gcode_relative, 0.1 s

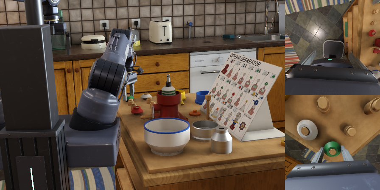R 683 -234 820, 0 -1 -100, -85 53 0, 55. L 374 51 1107, 0 0 -100, 0 -100 0, 110. Base. Camera -1197 -342 1328, 97 2 -26, 1 -100 -4

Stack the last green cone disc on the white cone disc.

T1 G91 G1 X0.1 Y-0.2 Z6.5 A0.0 B0.0 C0.0 S50.6
